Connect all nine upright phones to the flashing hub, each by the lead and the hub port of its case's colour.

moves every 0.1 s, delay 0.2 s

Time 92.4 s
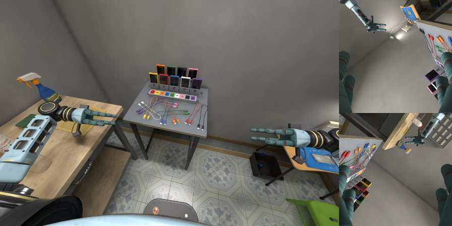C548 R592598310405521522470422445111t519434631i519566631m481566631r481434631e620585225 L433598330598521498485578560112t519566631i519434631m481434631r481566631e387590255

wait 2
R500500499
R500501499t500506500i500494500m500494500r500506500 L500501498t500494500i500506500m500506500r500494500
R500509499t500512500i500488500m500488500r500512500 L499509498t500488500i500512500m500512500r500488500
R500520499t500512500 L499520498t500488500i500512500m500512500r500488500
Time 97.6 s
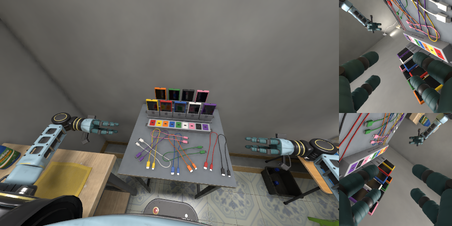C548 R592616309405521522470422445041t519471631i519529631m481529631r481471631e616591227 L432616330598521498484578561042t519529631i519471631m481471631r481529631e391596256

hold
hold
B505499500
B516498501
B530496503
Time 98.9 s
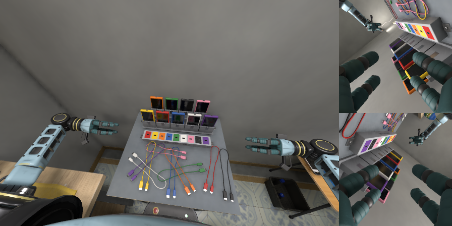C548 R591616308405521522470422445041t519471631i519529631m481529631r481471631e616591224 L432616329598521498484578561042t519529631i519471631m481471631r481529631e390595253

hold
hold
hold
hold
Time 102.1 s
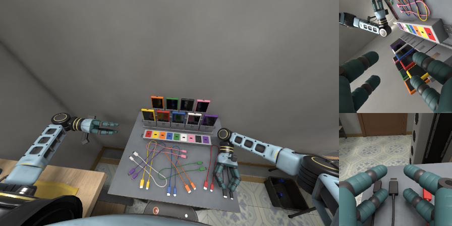C548 R563645274482534408402500519020t519482631i519518631m481518631r481482631e605585269 L432616330598521498484578561042t519529631i519471631m481471631r481529631e391596255

hold
R501502497
R501504496e500498502
R501505496e499497504
R501505497e498497505
R500505498
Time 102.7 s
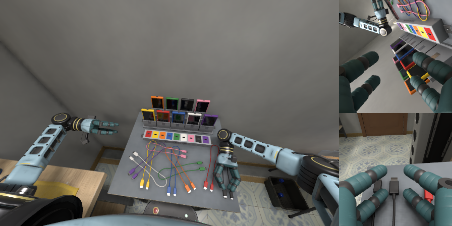C548 R563646274482534408402500519020t519482631i519518631m481518631r481482631e605585269 L432616330598521498484578561042t519529631i519471631m481471631r481529631e391596255

R500504496
R501503495
R502501493
R502500493
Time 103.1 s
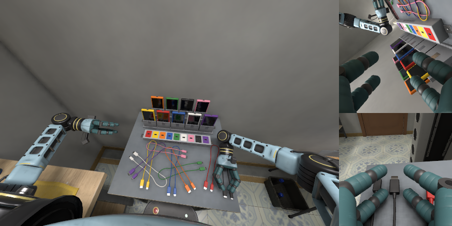C548 R563647273482534408402500519020t519482631i519518631m481518631r481482631e605584269 L432616330598521498484578561042t519529631i519471631m481471631r481529631e391596255

R501500492
R500501493
R499501495
R500502497
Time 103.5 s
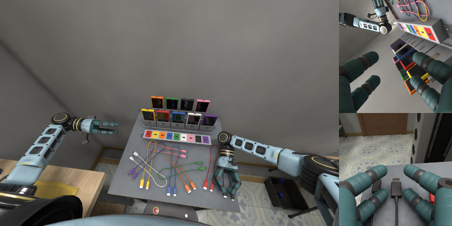C548 R563647271482534408402500519020t519482631i519518631m481518631r481482631e606584268 L432616330598521498484578561042t519529631i519471631m481471631r481529631e391596255

R500502498
R500502499
R500500499
hold
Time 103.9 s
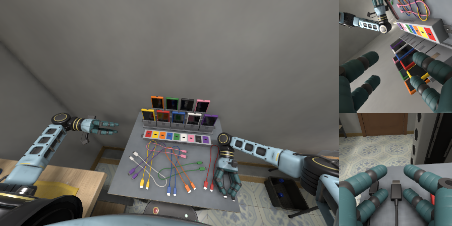C548 R563648270482534408402500519020t519482631i519518631m481518631r481481631e606585268 L432616330598521498485578561042t519529631i519471631m481471631r481529631e391596256

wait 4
Rt500503500i500497500m500485498r500515498
Rr500516498
Rm500488498r500513498
Rm499490497r498510497
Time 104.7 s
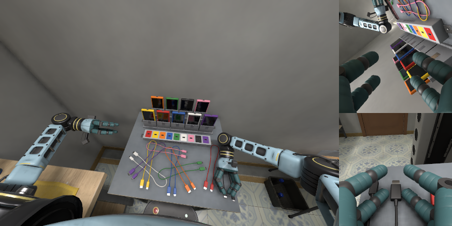C548 R563648270482534408402500519016t519484631i519517631m481514631r481486632e606584268 L432616330598521498484578561042t519529631i519471631m481471631r481529631e391596255

Rm499489497r498510497
Rm499489497r498510497
Rm499489497r498510497
Rm499489496r498510497
Rr498510497
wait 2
R501487498501500500500
R500475500504500500500
R497471506516500498500
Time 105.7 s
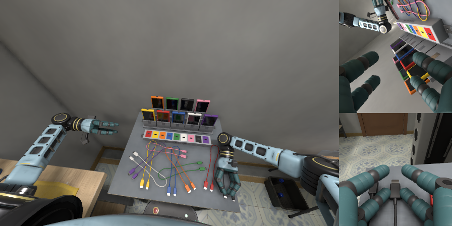C548 R563648270482534408402500519014t519485631i519515631m481513632r481486633e606584268 L432616330598521498485578561042t519529631i519471631m481471631r481529631e391596255

R493477513529500496500
R488484523538500495500
R483488531542499495500
R480490540543499494500
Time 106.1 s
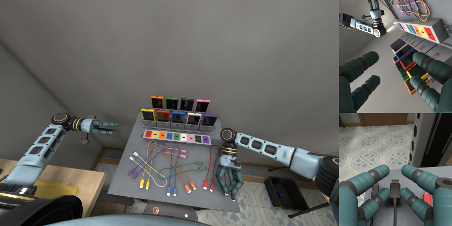C548 R562640273484553417402499519014t519485631i519515631m481513632r481485633e614576264 L432616330598521498485578561042t519529631i519471631m481471631r481529631e391596255

R477490546543499494500e504482504
R476490551543499494500e498486510
R475489555543499494500e495488513
R475488558543499493500
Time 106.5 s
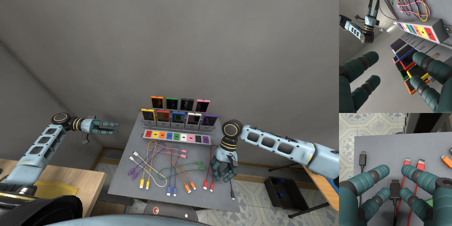C548 R555638288490587453401498516014t519485631i519515631m481513632r481485633e616570264 L432616330598521498485578561042t519529631i519471631m481471631r481529631e391596256

R476487561544499493500
R477489562544498493500
R479494561542498493500
R485504548532499494500
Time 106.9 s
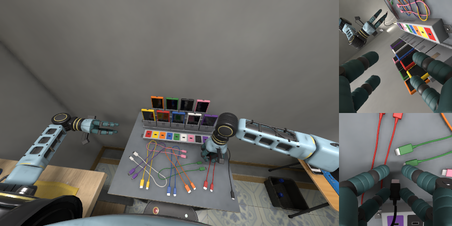C548 R547634309498600500401498514014t519485631i519515631m481513632r481485633e612568270 L432616330598521498484578561042t519529631i519471631m481471631r481529631e391596256

R490513533520499496500
R496514517
R500510507
hold
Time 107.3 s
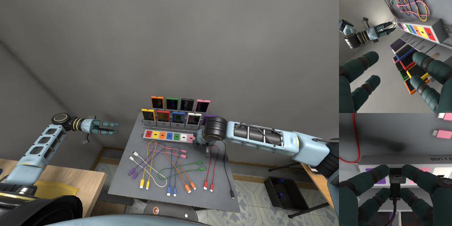C548 R542635325504594533401500512014t519485631i519515631m481513632r481485633e608571274 L432616330598521498484578561042t519529631i519471631m481471631r481529631e391596255

hold
hold
hold
hold
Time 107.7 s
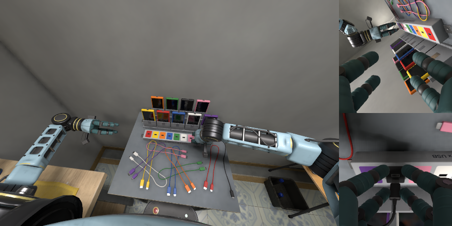C548 R542637326504594535401500512014t519485631i519515631m481513632r481485633e607572274 L432616330598521498484578561042t519529631i519471631m481471631r481529631e391596255

hold
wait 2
Rm500485492r500515492
Rr500516492
hold
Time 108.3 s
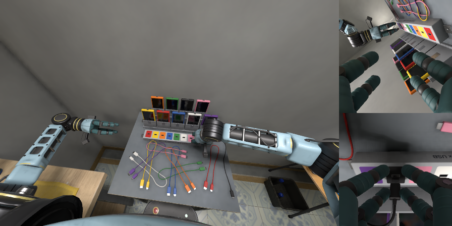C548 R542637326505594535401501512014t519485631i519515631m481513632r481485633e607572274 L432616330598521498485578561042t519529631i519471631m481471631r481529631e391596255

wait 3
Rr500515494
hold
hold
R501500500
R501501500
R500502500499500499500
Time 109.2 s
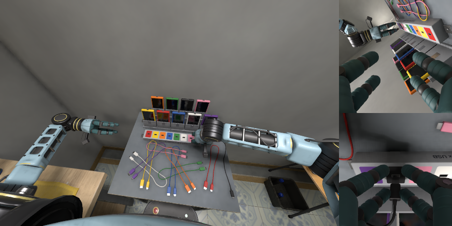C548 R542637326505594535401501512014t519485631i519515631m481513631r481486632e607572274 L432616330598521498485578561042t519529631i519471631m481471631r481529631e391596255

R500503500499500498500
R500504500
R501505500
R501505499
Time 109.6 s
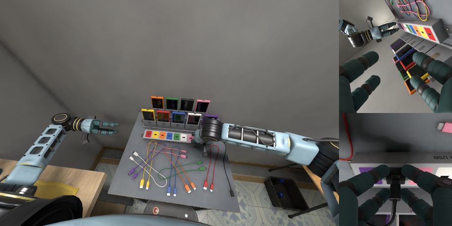C548 R542638327506594534401502512014t519485631i519515631m481513631r481486632e606572275 L432616330598521498484578561042t519529631i519471631m481471631r481529631e391596255

R501505499
R500505499
R500505499
R500505499
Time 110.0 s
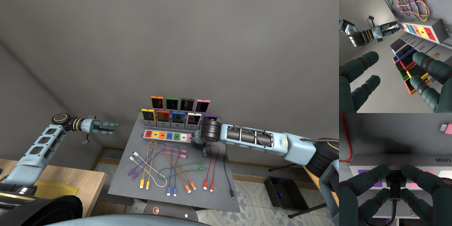C548 R542640327506594534401502512014t519485631i519515631m481513631r481486632e606573275 L432616330598521498484578561042t519529631i519471631m481471631r481529631e391596255

R501505499
R501505500
hold
hold
